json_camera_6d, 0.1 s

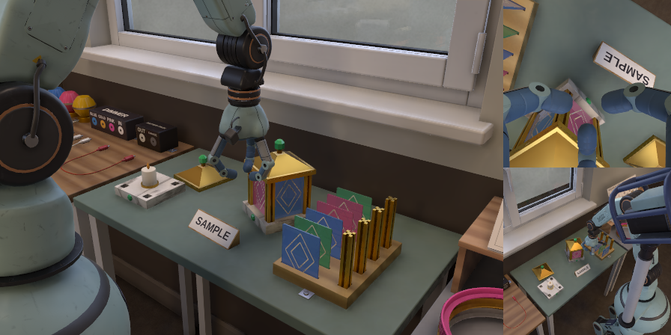R -14 17 931, 0 91 41, -73 -28 63, 29, tips 0 -23 132, 20 11 132, -20 11 133. Base. Camera 547, -1 -91 -41
{"arm": {"position": [-0.014, 0.017, 0.931], "rotation": [-0.685, 0.294, -0.666, -0.729, -0.279, 0.626], "gripper": 0.029, "thumb": [0.000, -0.023, 0.132], "index": [0.020, 0.011, 0.132], "middle": [-0.020, 0.011, 0.133]}, "base": [0.000, 0.000, 0.000]}

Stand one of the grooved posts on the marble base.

{"arm": {"position": [0.026, 0.029, 0.895], "rotation": [-0.672, 0.293, -0.680, -0.740, -0.268, 0.617], "gripper": 0.029, "thumb": [0.000, -0.022, 0.133], "index": [0.020, 0.011, 0.133], "middle": [-0.020, 0.011, 0.133]}, "base": [0.000, 0.000, 0.000]}
